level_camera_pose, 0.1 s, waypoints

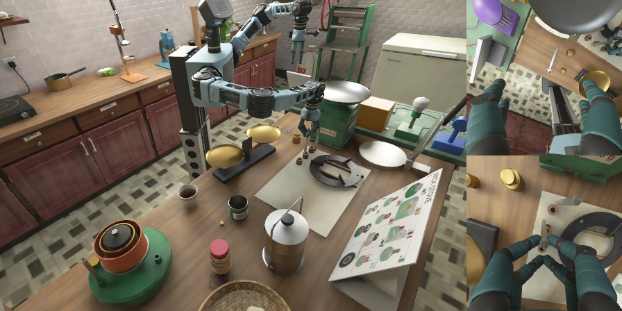R 324 661 1012, 0 100 0, 89 0 -45, 6, tips 19 -11 130, 19 11 130, -19 4 131, -19 -6 131. L 308 396 1319, 0 100 0, -24 0 -97, 112, tips 19 66 131, 19 -66 131, -19 -66 131, -19 66 131. Base. Camera 815, -3 61 79, 100 5 0
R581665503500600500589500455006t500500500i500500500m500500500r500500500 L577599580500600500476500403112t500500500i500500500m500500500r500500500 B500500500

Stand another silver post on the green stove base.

R581658502500600500588500453000t500514494i500479489m500478487r500521487
